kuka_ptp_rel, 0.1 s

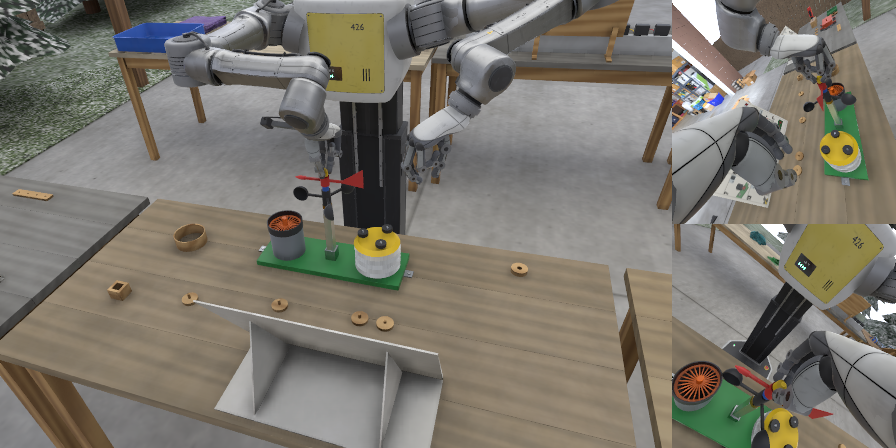R joints 90 24 -72 90 129 -94 -96, 496 59 283, 0 1 -100, -100 0 0, 8, tips 16 37 134, 26 61 135, 7 62 135, -12 47 60. L joints 103 95 -107 131 106 -35 -9, 526 303 322, 0 0 -100, -56 83 0, 24, tips 15 -31 134, 25 -70 136, 7 -71 135, -11 -44 71. Torso joints 797. Base. Camera 1404 446 847, -75 -30 -59, -33 94 -7

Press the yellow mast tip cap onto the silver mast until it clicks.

R: GRIP(0.0)
R: SET_thumb({thumb_x -0.5, thumb_y -15.2, thumb_z 6.5})
R: SET_index({index_x 2.4, index_y 8.7, index_z 3.1})
R: SET_middle({middle_x 1.2, middle_y 7.0, middle_z 3.0})
L: GRIP(23.4)
